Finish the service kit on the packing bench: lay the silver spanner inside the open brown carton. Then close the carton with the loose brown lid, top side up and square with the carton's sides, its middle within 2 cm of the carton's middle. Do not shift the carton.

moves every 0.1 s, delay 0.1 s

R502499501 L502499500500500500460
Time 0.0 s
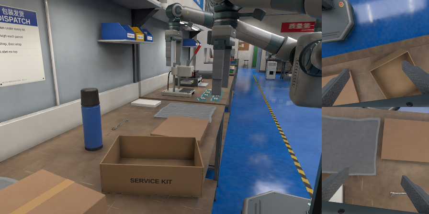C515 R516521543500600500460500408128e594466576 L544531406500600500460500408128e594483339

L498494493500502501460e503496500
L493486482499505502460e509492498
R502499500 L488487471498507503460e513495495
L485497463498509504462e513509492
L484512462497511504500e515513490
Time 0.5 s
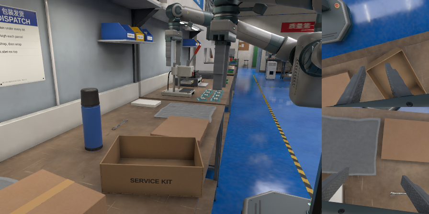C515 R516521543500600500460500408128e594466576 L542528400498600499455498411037e596482339

L487534471497513504500e518506491
L490551484496514505500e516502493
L490561502496514505500
L486562516496514506500e481537501
L480551526497513505500e462564507
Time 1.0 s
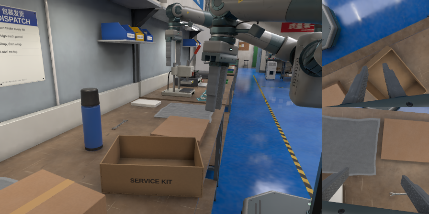C515 R516521543500600500460500408128e594466575 L536544392492600496441492420036e602485335

L476538531497512505500
L474526535498511504500e447586524
L470517541498511504500e442582537
L466511547497512505500e440568546
L461506554497513505500e440546550
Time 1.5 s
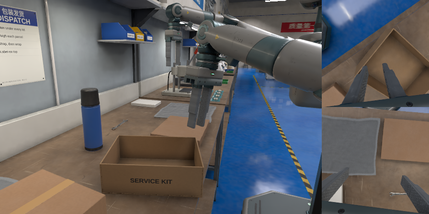C515 R516521543500600500460500408128e594466575 L526558404486599495429486431036e585513341

L458504558496514506500e443527552
L456502560496514506500e447511551
L455502562496515506500e451497549
L454502562497515506500e456489547
L454502561497515506500e460487547
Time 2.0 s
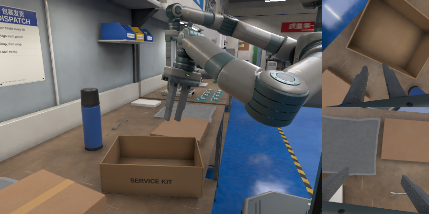C515 R516521543500600500460500408128e594466576 L508560428478597493418478447036e563525361

L454502561497515506500e463490549
L454503561497515506500
L454503562497515506500
L454504562497515506500
L454504562498515507500
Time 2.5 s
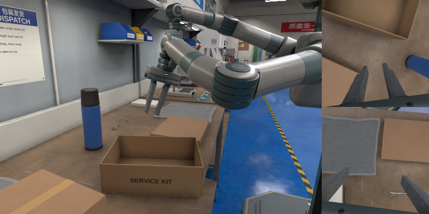C515 R516521543500600500460500408128e594466576 L489562452470595494411470466036e547522381

L455504562498515507500
L455504561498515506500
L455504561497515506500
L454504562497515506500
L454504562497515506500
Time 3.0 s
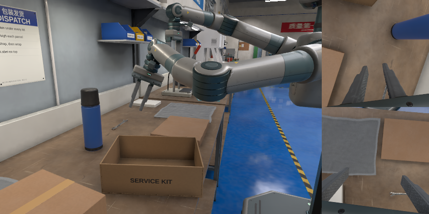C515 R516521543500600500460500408128e594466576 L470563476462593497408462487036e537522405

L454505562498516506500
L454505561498516507500
L455510560498515507500
L456516559497515507500
L462526552498514506500
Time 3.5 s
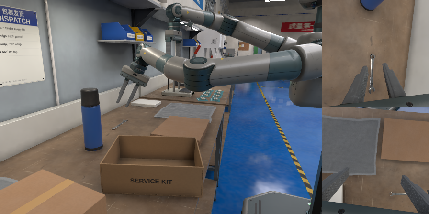C515 R516521543500600500460500408128e594466575 L451566501456590502411456508036e533520431

L469538542498514506500
L479545528498511505500
L488545516499508504500
L495535507
hold
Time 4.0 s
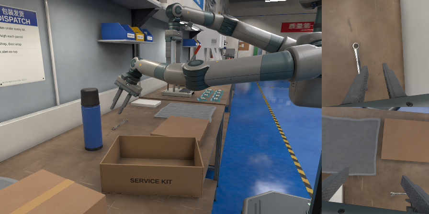C515 R516521543500600500460500408128e594466575 L440580515451587506416451524036e535523452

hold
hold
hold
hold
hold
hold
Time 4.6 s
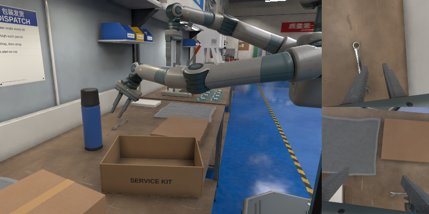C515 R516521543500600500460500408128e594466575 L440584515450587507417450524036e536527453

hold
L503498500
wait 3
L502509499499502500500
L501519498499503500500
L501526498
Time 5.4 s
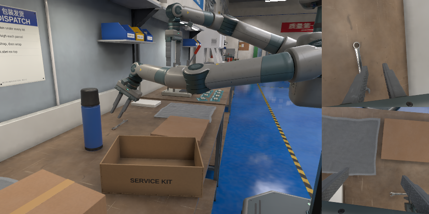C515 R516521543500600500460500408128e594466575 L440584515450587507417450524036e536527452

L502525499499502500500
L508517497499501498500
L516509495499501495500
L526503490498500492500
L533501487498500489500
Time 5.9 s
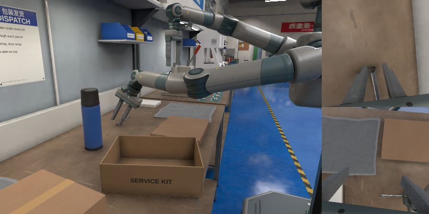C515 R516521543500600500460500408128e594466575 L441593514452588507416453527036e537531452

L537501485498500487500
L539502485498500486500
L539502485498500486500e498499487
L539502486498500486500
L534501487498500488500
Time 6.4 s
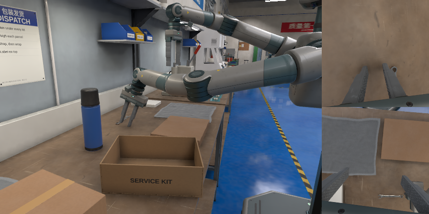C515 R516521543500600500460500408128e594466575 L455594509467594505410467529036e536533444

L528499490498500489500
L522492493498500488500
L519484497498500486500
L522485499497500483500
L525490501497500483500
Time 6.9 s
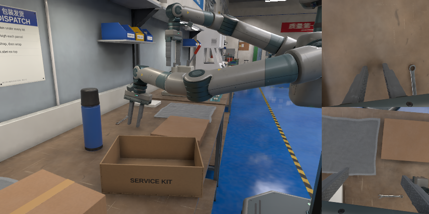C515 R516521543500600500460500408128e594466575 L465593505484599502406484529036e535531442

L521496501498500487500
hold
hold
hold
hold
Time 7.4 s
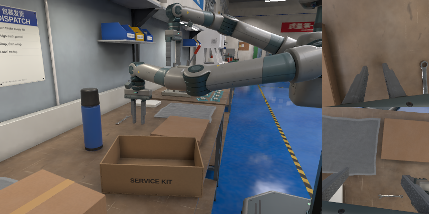C515 R516521543500600500460500408128e594466575 L471591505500600500404500529036e535528448

hold
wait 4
L493497510502500505500
L484495520504500510500
L472493533507500517500
L464491542509499522500
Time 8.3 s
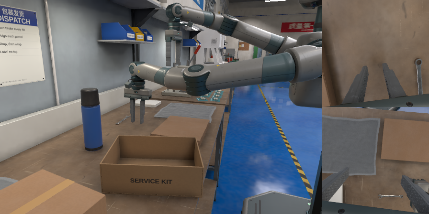C515 R516521543500600500460500408128e594466575 L468590509494600503405493529036e536528449

L459490548510499526500
L456490551511499527500
L456489550511499527500
L459489548511500526500
L465490541509500522500
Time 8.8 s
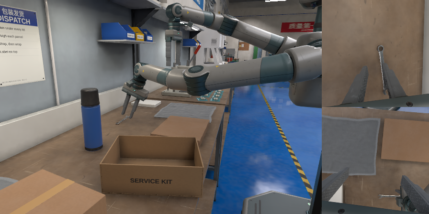C515 R516521543500600500460500408128e594466575 L451587527461591515412459525036e537529455

L472493534506500516500
L482503522504500510500
L491513512
L497519504
L500519501
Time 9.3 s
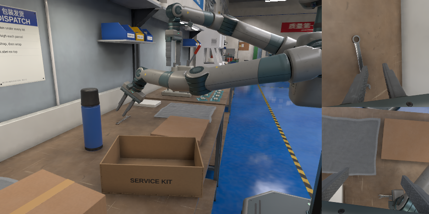C515 R516521543500600500460500408128e594466575 L442588538446582521421442521036e540530464

L502513499
hold
hold
hold
hold
L508502494499500497500e499498499
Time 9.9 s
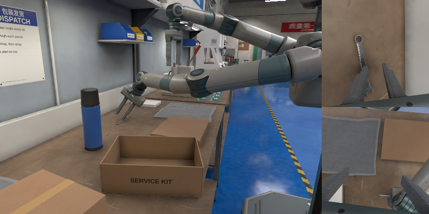C515 R516521543500600500460500408128e594466576 L441592538445581521422442521036e541533465

L514502487498500494500e496497491
L522503479496500491500
L528503472495500488500
L532504470495500487500
L534504468494500486500
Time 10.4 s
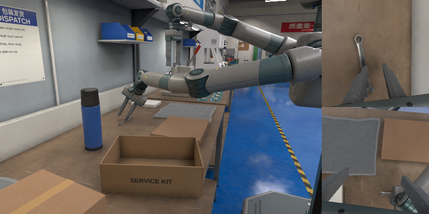C515 R516521543500600500460500408128e594466575 L446592533452585519417448523036e539532459

L534504468494500485500
L535504468494500485500
L534504468494500485500
L533504469494500486500
L529503473495500488500
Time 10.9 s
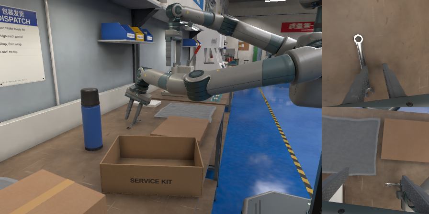C515 R516521543500600500460500408128e594466575 L459594521469594512409466526036e537533449

L525502477496500489500
L520494483496500488500
L518486488495500486500
L519485489493500484500
R502499501 L522489489493500483500
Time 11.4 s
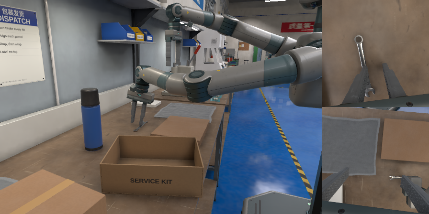C515 R516521543500600500460500408128e594466575 L468593513485599506405484527036e536532445

L519495491495500487500
hold
hold
hold
L502498500499500500500
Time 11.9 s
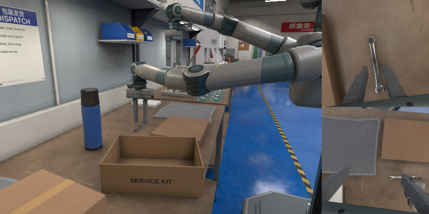C515 R516521543500600500460500408128e594466575 L474591510500600500404500528036e536528451

hold
hold
hold
L501506500500499501500
L500513500
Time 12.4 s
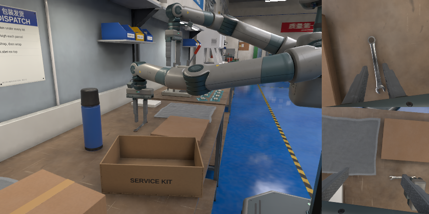C515 R516521543500600500460500408128e594466575 L474591510501600500404501528036e536528452

L500518500
L500517500
L501511500
L502506500
hold
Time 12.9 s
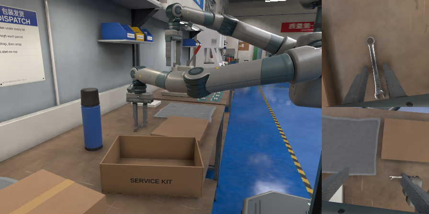C515 R516521543500600500460500408128e594466575 L473597510500600500404500527036e537531453

hold
L502500500500499500500
hold
hold
hold
L502500500500500500464
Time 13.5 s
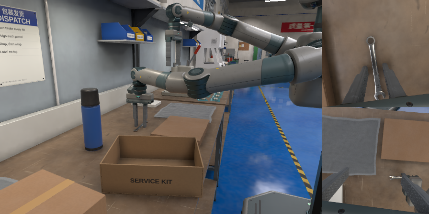C515 R516521543500600500460500408128e594466575 L473597510500600500403500526036e537531452

hold
hold
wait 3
L502486499
L502472496500501500500e496484497
L503454487500504500500
